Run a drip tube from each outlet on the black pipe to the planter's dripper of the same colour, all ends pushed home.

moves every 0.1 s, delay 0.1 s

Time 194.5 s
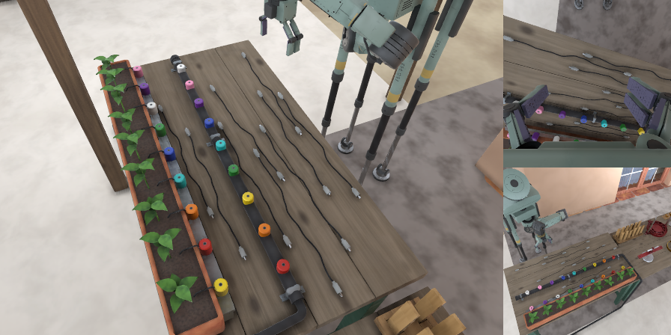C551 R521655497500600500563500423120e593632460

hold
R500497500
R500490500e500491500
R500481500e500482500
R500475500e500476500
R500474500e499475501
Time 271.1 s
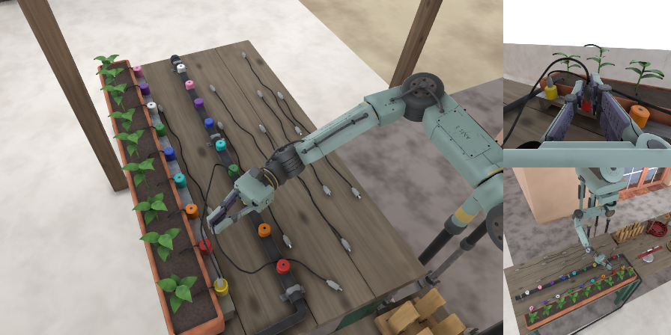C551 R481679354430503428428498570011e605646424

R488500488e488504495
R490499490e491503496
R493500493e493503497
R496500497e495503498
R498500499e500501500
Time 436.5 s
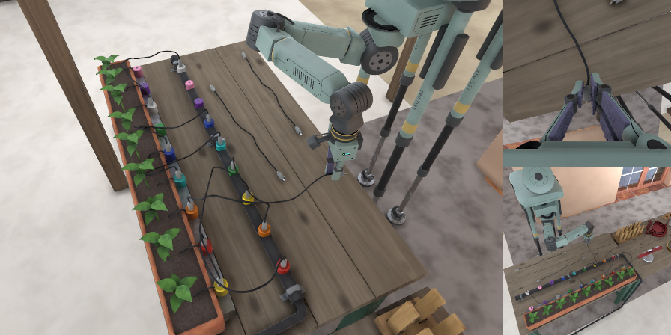C551 R554688401504600500490501600011e510634481

R441478520500489501500
R440480520499487501500
R439482519497485502500
R437483520495483503500e504496534
R437484521494482504500e505496534
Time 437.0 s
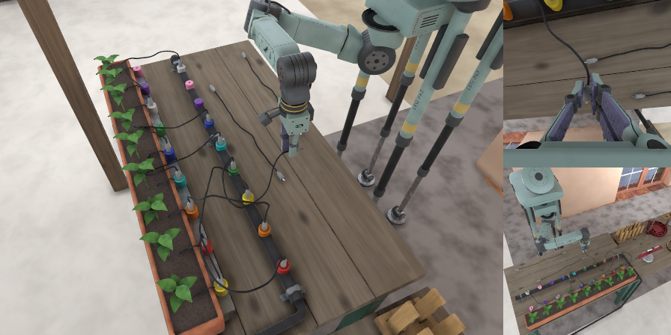C551 R527678410504600499474502596011e509635500

R438485520492482505500
R437486520491481506500
R436487520490481508500
R436487520489481509500
R438488519488481510500
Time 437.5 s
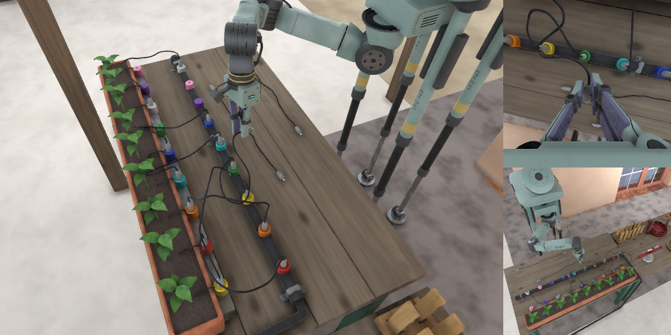C551 R495670421499599486444511582011e510638515

R436488520488481511500
R435489520488481512500
R435489519488482513500
R436490519488484514500
R440491518488486513500
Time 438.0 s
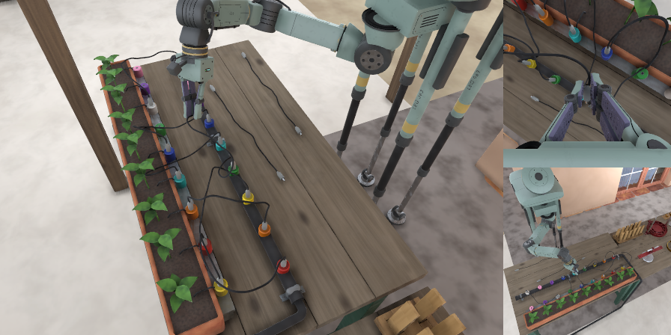C551 R459663432490592462417513554011e511645523

R447493516490489512500
R460495511493492509500
R475497506496496506500
R489498501498498503500
hold
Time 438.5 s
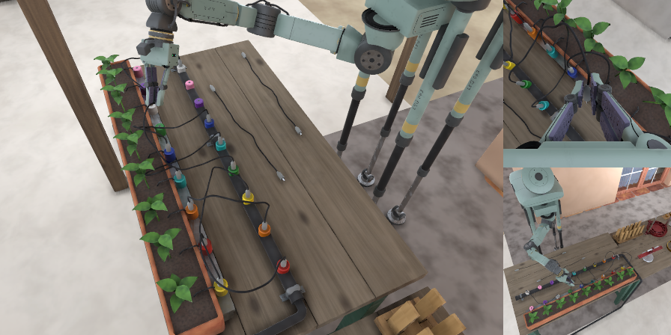C551 R435660440484583447407505536011e510649521

hold
hold
hold
R500500500
hold
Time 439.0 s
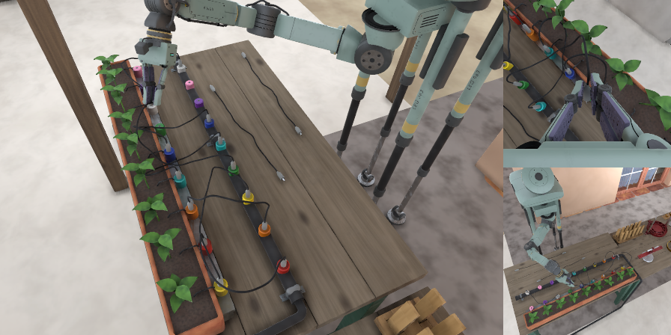C551 R435660440483582446407504536011e510649521

hold
R501502499498499501500
R501507496495496502500e502509508
R502514494489491503500e504515515
R503518492483488505500e507522522
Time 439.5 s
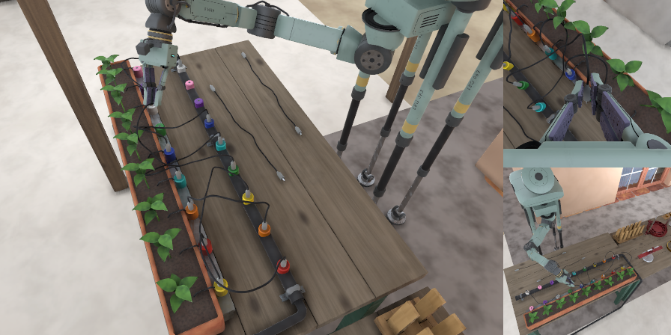C551 R435661439483581443406504534011e510651522

R505520492478488507500e511527530
R506518493473489509500e515532534
R505514497469493510500e519537535
R501512504468499509500e522538534
R497509511469505509500e526538533
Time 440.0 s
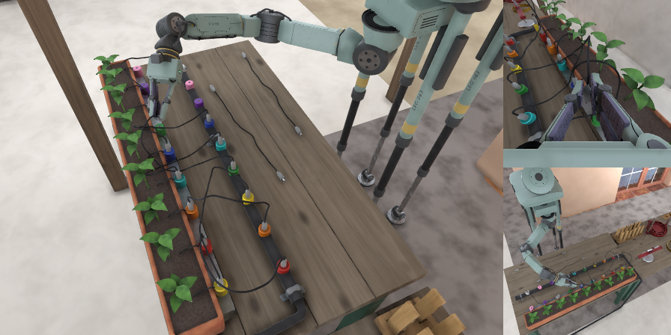C551 R437670435487551415401500515011e516664536

R494509518473509508500e526535529
R492508521478512506500e524530523
R491508520484512503500e520523517
R493508516489510502500e514517511
R496505509494506501500e508509506
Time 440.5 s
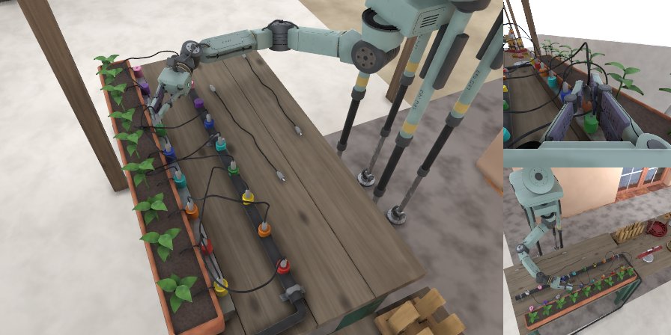C551 R434674443470508405405497530011e528680550

R499502503
hold
hold
hold
R500505500
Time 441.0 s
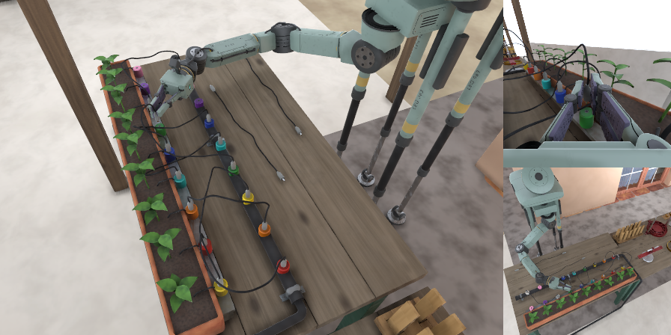C551 R433675446465503407406498535011e531682551

R500509501
R499512501
R499510500
R500509499
R500510499501500499500
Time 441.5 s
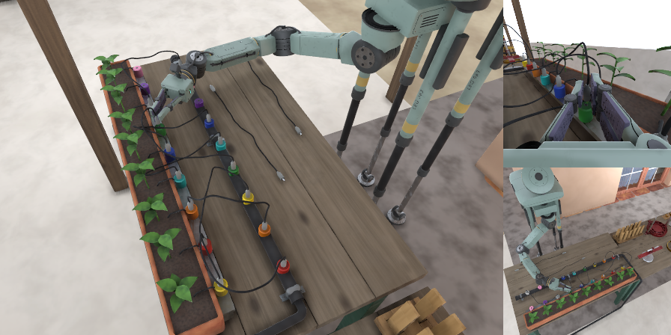C551 R433680446465503406406498535011e531685551

R500512500502500499500
R500515500503500499500
R499519499504500499500
R499522499504500498500
R499521499504500498500
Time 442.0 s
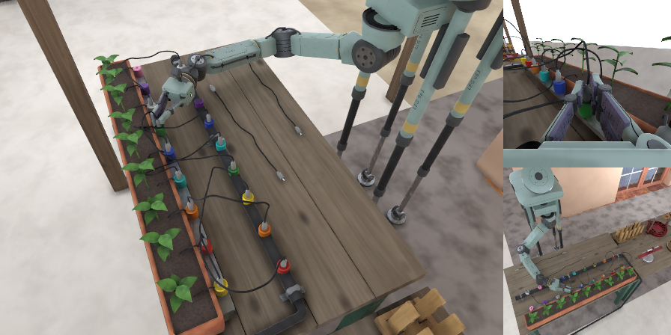C551 R433683446464504407407498535011e531687550

R499522499
R499523499
hold
hold
R499513499504499498500
R499505500501499498500
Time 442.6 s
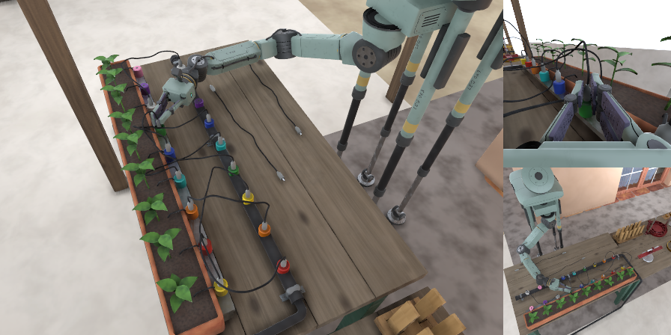C551 R433683446464502407407498536011e532688550

R499501500
R499498500501500499500
hold
hold
R500500500
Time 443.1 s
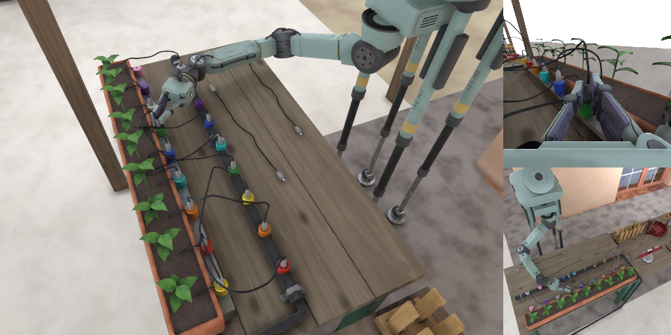C551 R433683446465504406406499535011e532687550

hold
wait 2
R500500500500500500510
R500500500500500500509
hold
hold
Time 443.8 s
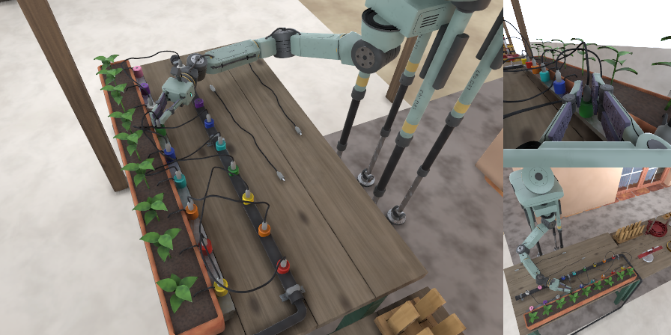C551 R433682446465504407406499535019e532687550

hold
R502500505
R504498512
R509493525501499500500
R514487535504499501500
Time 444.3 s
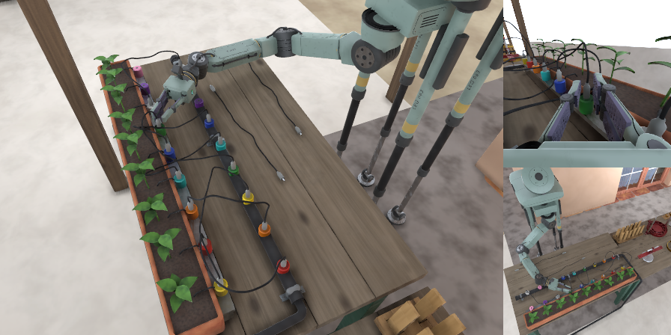C551 R434682449465504407406499535021e533687552

R515477540515498510500
R516469536528496520500
R515461532535492527500
R515457531536490528500
R514458529530489523500e511439509
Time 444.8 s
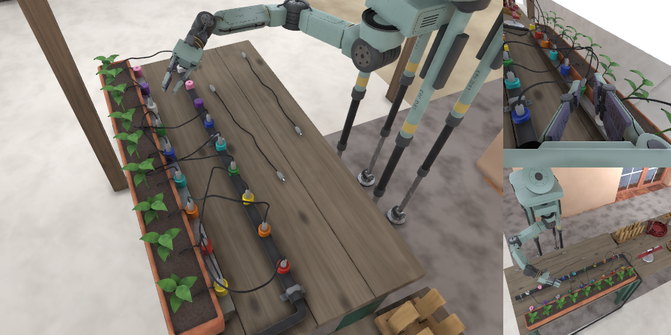C551 R442667467466530411411460520021e540667565

R513460527523491516500e511451505
R511467521514493510500e507470502
R507479514507496505500e505484501
R503490507503498502500
hold
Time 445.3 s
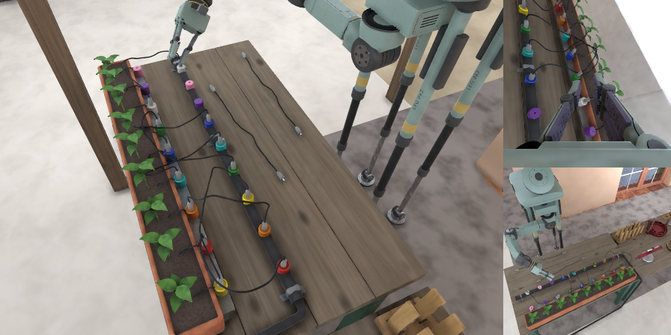C551 R447652478468548418421439495021e545646567

hold
hold
R500502500
R503510500504498499500
R509527503512496497500e497500498
R516547509521494494500e495502497
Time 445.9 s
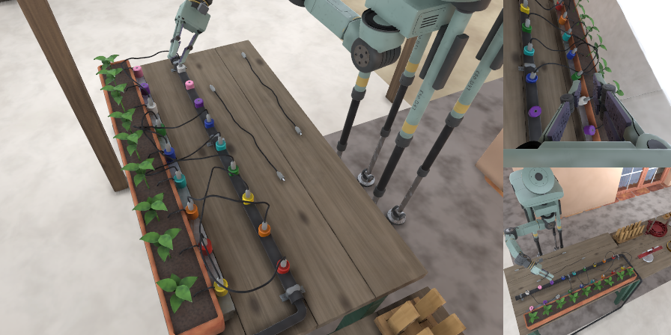C551 R448653478469550419421439493021e545645567

R521563519530493490500e492504495
R524570532537494488500e490501493
R524566545541495488500e491498493
R523557554543497489500e490498492
R518539555539500491500e490498492
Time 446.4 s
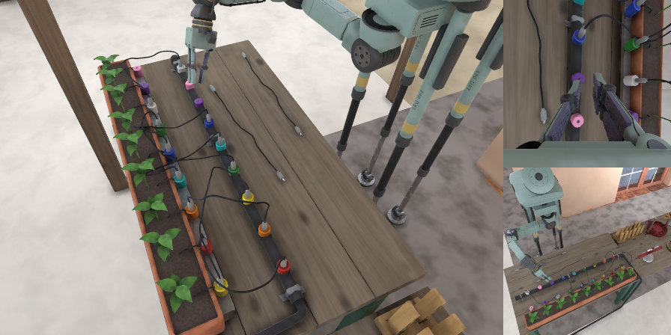C551 R458682491487588455416466458021e542646565

R514524548533502493500e492498493
R509512535524502495500e493498494
R505506520514501497500e494498495
R502502508
R501500502502500500500
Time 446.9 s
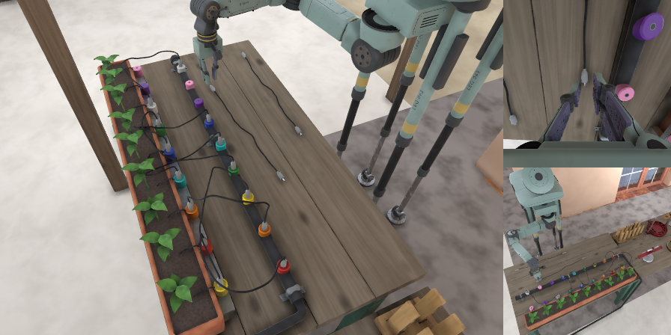C551 R465695511498600502413499451021e539646563

hold
hold
R501502498
R502505496
R504511494
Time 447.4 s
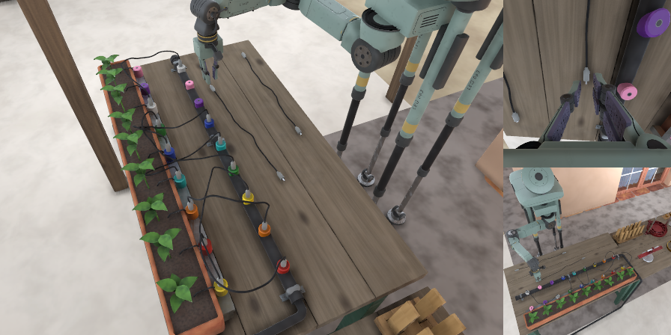C551 R465695512498600504413500451021e539645563

R506517492500499499500
R505521493
R502521496
R501516498
R501509500
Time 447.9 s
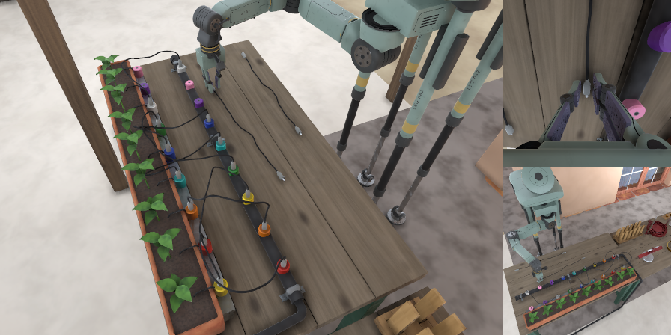C551 R467703509498600504413501450021e538649563

R500504500
hold
R500501500
R500501500
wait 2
R500501500500500500480
hold
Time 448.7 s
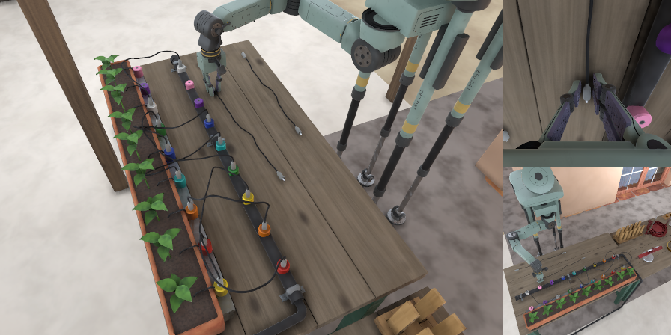C551 R467706509498600504413500450021e538650563

hold
hold
hold
hold
hold
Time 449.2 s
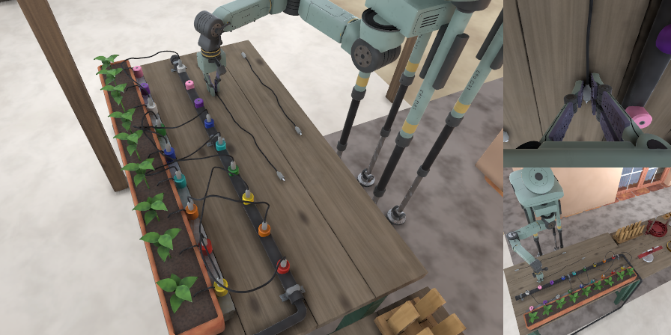C551 R467706509498600504413500450012e538650563

hold
R500496500
R500489500
R499477498500501500500
R499464496500502500500
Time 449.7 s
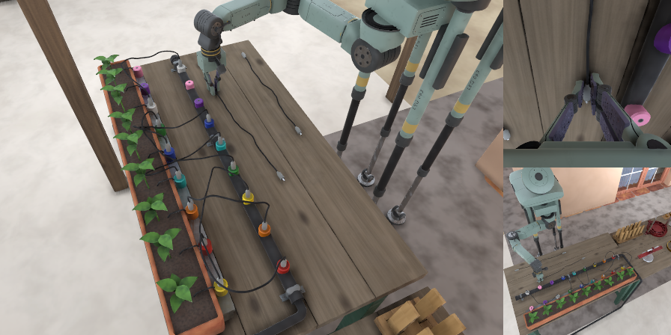C551 R467704509498600504413500450011e538649563

R498455493497509501500
R496455489491521504500
R495463488482528507500
R495475488472528509500
R496484490466524511500
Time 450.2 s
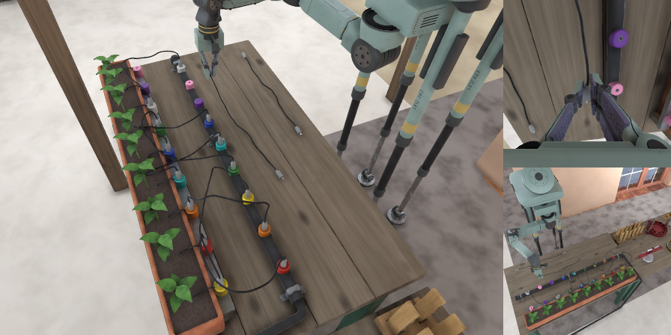C551 R466684504492599493404491474011e540642563

R496488492465520510500
R497491493469514509500
R497494495478508506500
R498496497487504503500
R499499499494502501500
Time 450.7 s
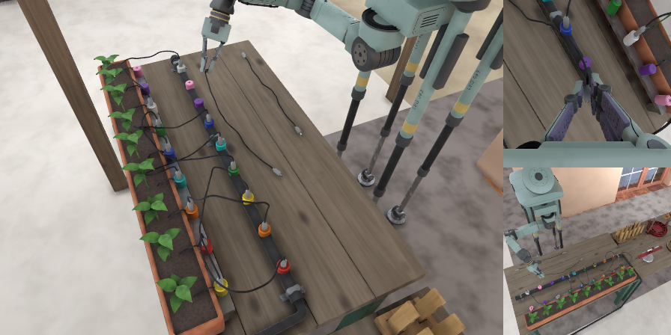C551 R464678500469581450405473514011e555662574

R500500500
hold
hold
hold
R501501498499499500500
